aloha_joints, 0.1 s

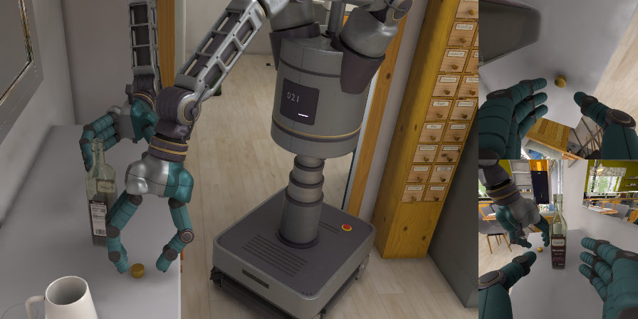R joints 30 65 15 100 122 47 -102, 898 -97 1003, 80 56 -21, 57 -82 -1, 106, tips 0 -68 232, 37 66 235, 0 66 235, -37 66 235. L joints -15 79 -32 52 6 29 -32, 1030 137 911, 42 8 -91, -73 63 -28, 64, tips 0 53 232, 37 -39 235, 0 -39 235, -37 -39 235. Torso joints 229. Camera 1553 772 1649, -70 -51 -51, -62 78 7
[-0.267, 1.382, -0.551, 0.914, 0.096, 0.511, -0.561, 0.31, 0.000, 0.053, 0.232, 0.037, -0.039, 0.235, 0.000, -0.039, 0.235, -0.037, -0.039, 0.235, 0.522, 1.142, 0.268, 1.744, 2.131, 0.826, -1.780, 0.52, 0.000, -0.068, 0.232, 0.037, 0.066, 0.235, 0.000, 0.066, 0.235, -0.037, 0.066, 0.235, 0.229]

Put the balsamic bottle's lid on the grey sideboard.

[-0.289, 1.305, -0.551, 0.964, 0.085, 0.548, -0.572, 0.28, 0.000, 0.044, 0.232, 0.037, -0.040, 0.235, 0.000, -0.040, 0.235, -0.037, -0.040, 0.235, 0.522, 1.141, 0.268, 1.745, 2.133, 0.826, -1.782, 0.53, 0.000, -0.069, 0.232, 0.037, 0.066, 0.235, 0.000, 0.066, 0.235, -0.037, 0.066, 0.235, 0.229]
